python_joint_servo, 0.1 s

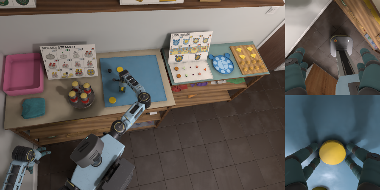R joints 97 101 -113 81 91 -73 41, 310 -639 24, 0 0 -100, 47 -88 0, 58, tips 19 -37 131, 19 37 131, -19 37 131, -19 -37 131. L joints 144 53 -105 119 -48 101 -25, 327 178 348, 0 0 -100, 0 -100 0, 112, tips 19 66 131, 19 -66 131, -19 -66 131, -19 66 131. Torso joints 657. Base. Camera -115 73 1607, 14 -43 -89, -82 -55 14
right.servo_j([1.689, 1.761, -1.976, 1.405, 1.596, -1.281, 0.721])
right.gripper.move(0.058)
right.move_thumb(0.019, -0.037, 0.131)
right.move_index(0.019, 0.037, 0.131)
right.move_middle(-0.019, 0.037, 0.131)
right.move_ring(-0.019, -0.037, 0.131)
left.servo_j([2.522, 0.927, -1.829, 2.072, -0.834, 1.759, -0.429])
left.gripper.move(0.112)
left.move_thumb(0.019, 0.066, 0.131)
left.move_index(0.019, -0.066, 0.131)
left.move_middle(-0.019, -0.066, 0.131)
left.move_ring(-0.019, 0.066, 0.131)
torso.move(0.657)
base.move(0.000, 0.000, 0.000)

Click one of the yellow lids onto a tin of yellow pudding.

right.servo_j([1.689, 1.760, -1.977, 1.403, 1.598, -1.280, 0.719])
right.gripper.move(0.049)
right.move_thumb(0.018, -0.032, 0.131)
right.move_index(0.019, 0.032, 0.131)
right.move_middle(-0.019, 0.032, 0.131)
right.move_ring(-0.019, -0.032, 0.131)
